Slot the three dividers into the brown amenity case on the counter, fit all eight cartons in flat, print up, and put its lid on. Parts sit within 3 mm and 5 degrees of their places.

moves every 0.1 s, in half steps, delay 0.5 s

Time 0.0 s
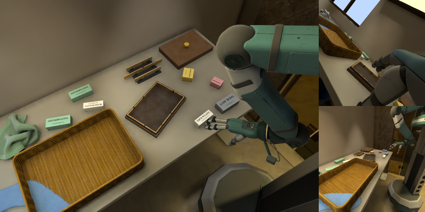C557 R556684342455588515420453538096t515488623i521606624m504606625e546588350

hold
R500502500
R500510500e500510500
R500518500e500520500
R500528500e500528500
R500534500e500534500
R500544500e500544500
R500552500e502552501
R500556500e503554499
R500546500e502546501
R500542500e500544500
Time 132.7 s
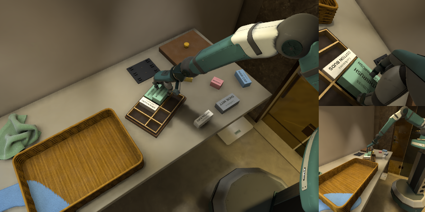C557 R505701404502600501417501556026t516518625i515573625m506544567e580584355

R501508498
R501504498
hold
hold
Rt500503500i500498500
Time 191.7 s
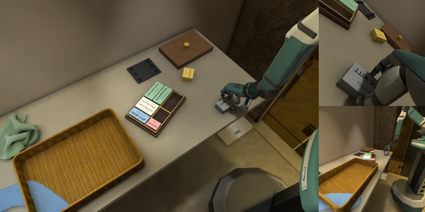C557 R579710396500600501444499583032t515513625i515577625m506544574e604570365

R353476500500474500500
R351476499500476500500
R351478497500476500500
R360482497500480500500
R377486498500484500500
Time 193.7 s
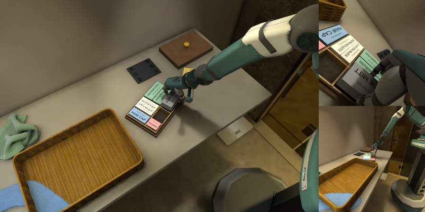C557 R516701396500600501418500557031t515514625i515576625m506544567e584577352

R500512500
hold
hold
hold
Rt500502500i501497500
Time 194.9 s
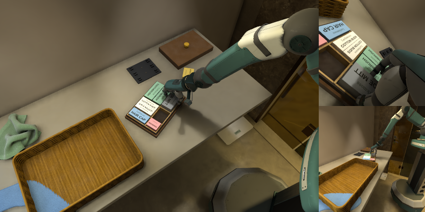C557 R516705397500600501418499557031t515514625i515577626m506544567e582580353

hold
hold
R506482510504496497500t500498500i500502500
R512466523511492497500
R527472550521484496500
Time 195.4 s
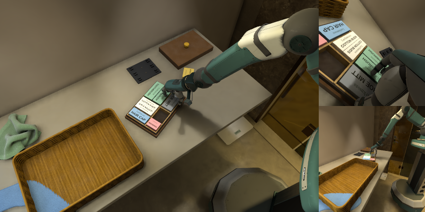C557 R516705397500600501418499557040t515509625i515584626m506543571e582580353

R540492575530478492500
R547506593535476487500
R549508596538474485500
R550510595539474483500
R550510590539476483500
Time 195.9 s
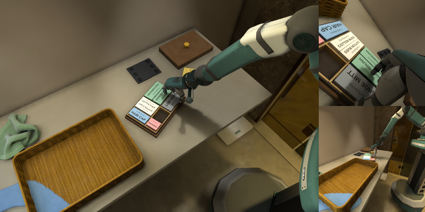C557 R517702399501600504417498555041t515508625i515585626m506543574e584578353

R544510582535480483500
R537510569529484484500
R527510550520488488500
R520510534514492492500
R511506518
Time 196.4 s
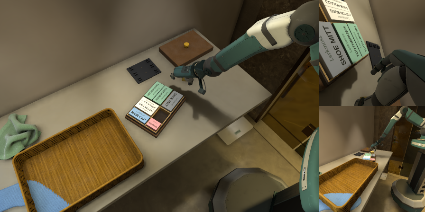C557 R528702422508593535406495534042t515508625i515586626m506543574e588581362

hold
hold
R500500500500500500500
hold
R501508498
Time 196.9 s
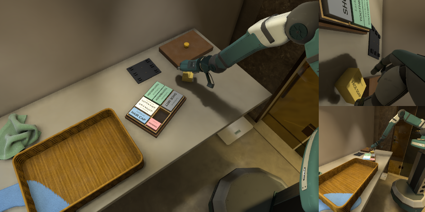C557 R536704438512581557402500520042t515508625i515586626m506543574e591586368

R500518496
R499524497
R500522500
R500520500
R500514500
R500510500
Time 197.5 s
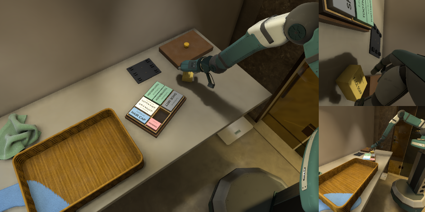C557 R537705439512581558402500520042t515508625i515586626m506543574e591587369

hold
R500502500
hold
hold
Rt500510500i500489500
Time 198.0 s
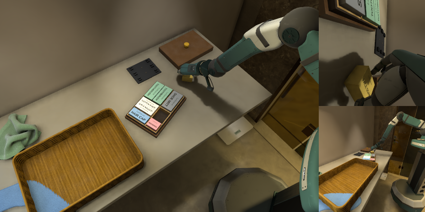C557 R537710439512581558402500520042t515508625i515586626m506543574e590590370

hold
Rt500510500
Rt500501499i500498499
Rt500503499i501497499m500500497
hold
R500498500492508502500t500505500i501495500m500500497
R501496503477520508500m500500497
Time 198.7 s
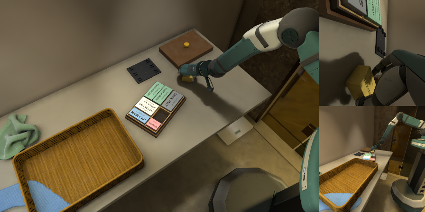C557 R537711439512581558402500520032t515514625i515578626m506543574e590591371

R499496506466530511500i500494500m500500497
R500496509463536513500t500505500m500500497
R501496507463542516500t501506499m500500497
R501498507464546519500
R501498507467550523500
R503500506469554526500
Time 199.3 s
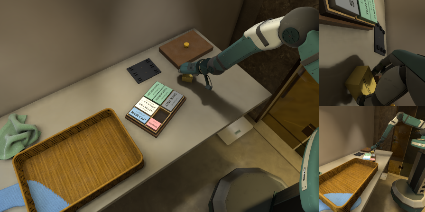C557 R537711439514587548404499529031t515515625i515577625m506544570e590591371

R506500506472556530500
R507500504473556531500
R507500504477556533500
R507500504480554535500
R508502502485550535500
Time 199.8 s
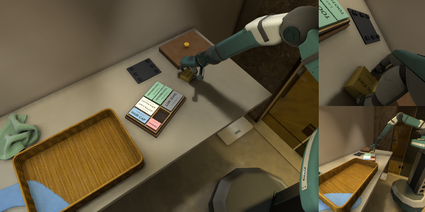C557 R537711439509599512424499565030t515515624i515577625m506544566e592591372

R509502500489544535500
R503490495494530527500
R494466485498510512500
R477450460501490498500
R456446427503474490500
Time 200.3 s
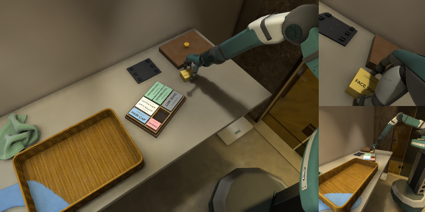C557 R537710440481598493464500593030t515515624i515577625m506544566e594591374

R438452401505466487500
R432458388505460487500
R429468382508458486500
R428478379508456486500
R427490377508456486500
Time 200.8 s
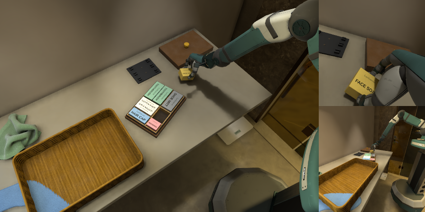C557 R535704434467594493475499597030t515515624i515577625m506544566e595586371

R426498378507456488500
R432504384507458488500
R440504398508464491500
R454508422506472494500
R469514448504482497500
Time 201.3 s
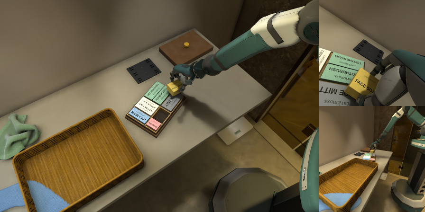C557 R518695405482598490442498582030t515515624i515577625m506544566e589575357

R483514470501490498500
hold
hold
hold
R500500500
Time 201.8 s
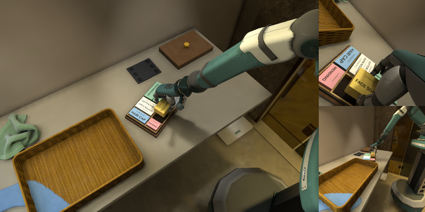C557 R505697381494600492420499559030t515515624i515577625m506544566e581575345

R500508500
R502524501499502502500
R501528503499504502500
R501522503
R500514500
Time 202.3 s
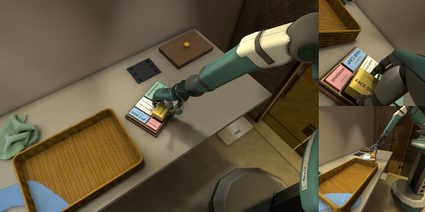C557 R503698378494600493418500557030t515515624i515577625m506544566e579576344

R501514498
R500512500
hold
R500502500
hold
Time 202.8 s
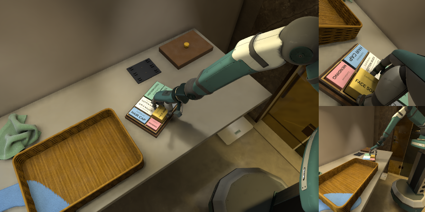C557 R503703379493599492419499559030t515515624i515577625m506544566e577579345

R500500500
hold
hold
Rt500503500i501497500
Rt500499500i500499500
Rt500498500i500502500
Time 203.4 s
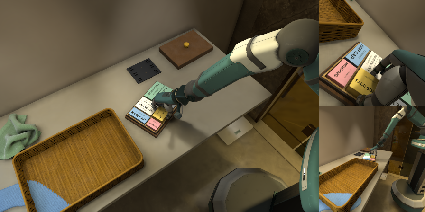C557 R503705378493599492419499558030t515515624i515577625m506544566e576581345

Rt500496500i500504500
Rt500495500i500507500m500500502
Rt500496500m500500505
Rt500498500i500503500m500500506
Rm500500505
Rm500500503
Rm500500502
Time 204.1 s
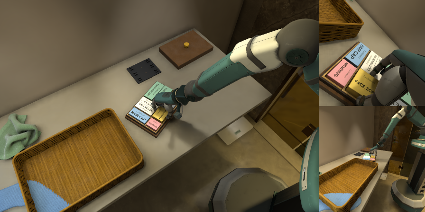C557 R503705379493599492419499558033t515513624i515579626m506544566e576581346

hold
hold
R509482509
R520464525503502499500
R546468558506504497500
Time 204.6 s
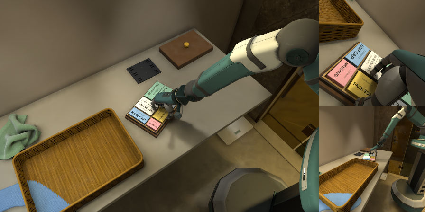C557 R503705378493599492419499558039t515509624i515584626m506543574e576581345

R567488586510506494500
R579498604511508492500
R582500608511508492500
R584498609511508492500
R584498611511508492500
R584500611512508491500
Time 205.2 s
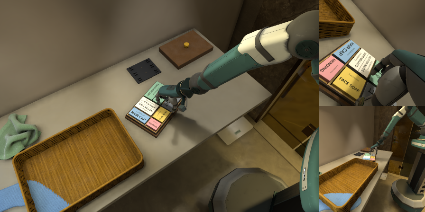C557 R510700387495600495420499560039t515509624i515584626m506543574e580577347

R584500609510506490500
R579498600510506490500
R569498589509506491500
R555498570506504494500
R540500552505502496500
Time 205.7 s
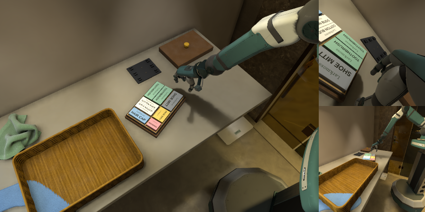C557 R530700415501600505425497566039t515509624i515584626m506543574e590576359

R523500529504502497500
R510500510
hold
hold
B501500499
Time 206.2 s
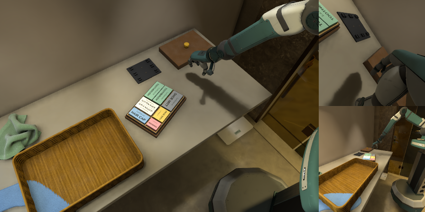C557 R547700437509599512427498569039t515509624i515584626m506543574e598579368

B509500499
B523500498
B539500498
B551500497
B556500497
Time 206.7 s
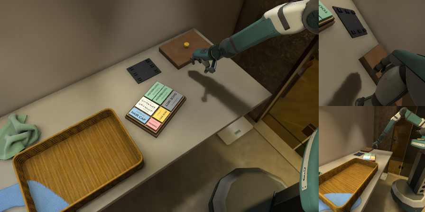C557 R549700439509599513428498569039t515509624i515584626m506543574e599579370

B554500497
B545500497
B531500498
B515500499
R504496497500500500500
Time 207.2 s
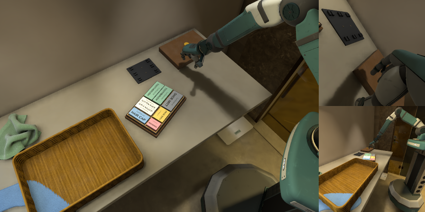C557 R535700449509599513428498570039t515509624i515584626m506543574e588579377

hold
hold
hold
hold
hold
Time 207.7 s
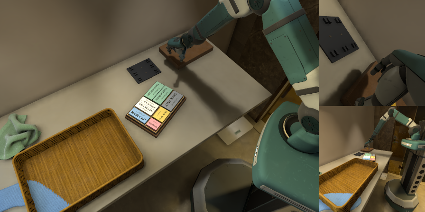C557 R521700458510599512429498570039t515509624i515584626m506543574e571579387

R512498523501502498500t500505500i500496500
R527498550502502497500
R543496579504504493500i500496500
R554496597506504494500t500504500i500495500
R554496597506504494500i500495500
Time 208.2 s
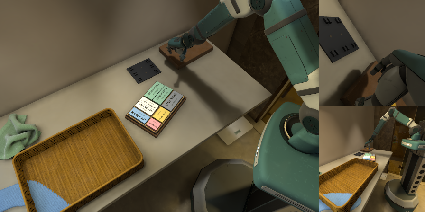C557 R522700458510599512429498570039t515509624i515584626m506543574e571579387

R547498584506504494500t500504500
R533504560t500502500i500497500
R522510538502502497500t500510499i501489498m500500498
R513510519t500502500i500496499m500500501
Ri500502500m500500501
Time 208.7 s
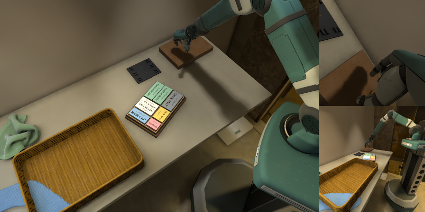C557 R531699475515598515431499572031t515515624i515578626m506543574e575583393

Rt500497501
hold
hold
hold
R498500499
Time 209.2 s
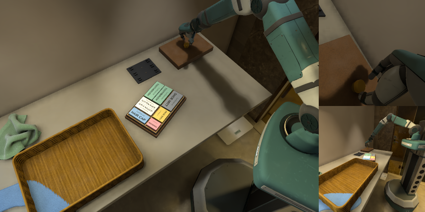C557 R537700486518597516432500574020t515521624i516570625m506543573e578590399

hold
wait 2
R499508497
R499516497
R499522497
R500522500
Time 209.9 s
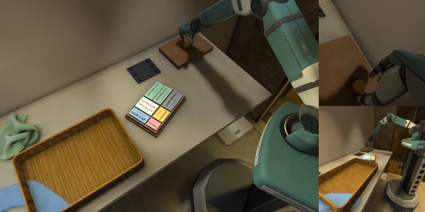C557 R537700486518597516432500574026t515519625i515575625m506543574e578590399

R500520500
R500516500
R500510500
hold
hold
R500500500
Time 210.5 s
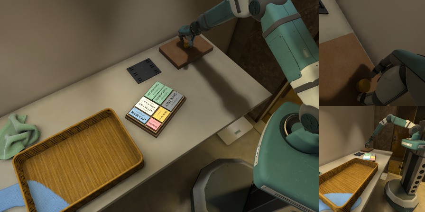C557 R537704486518597516432500574026t515519625i515575625m506543574e577593400

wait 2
Rt500507500i500495500
hold
Rt500507500i500495500
Rt500506500i500495500
Rt500506500i500495500
Rt500505500i500495500
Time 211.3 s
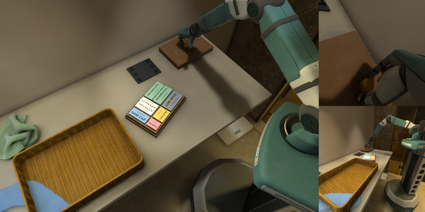C557 R537707486518597516432500574026t515519625i515575625m506543574e577595400

Rt500500499i500495500
Rt500507498i500493498m500500499
Rt501514496i502487496m500500497
Rt502521494i503483494
Rt502520494m500500497
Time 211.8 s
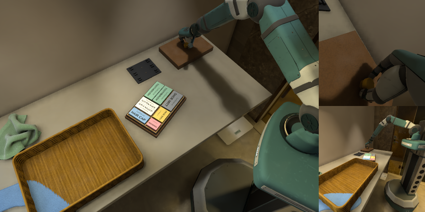C557 R537707486518597516432500574013t515528625i515568626m506543574e577595400

Ri502483495m500500497
R500498500m500500497
R500494500m500500497
R498492492499502502500
R496492475493510508500m500500497
R495494468489522515500
R498494471485534523500
R500496479482544529500m500500497
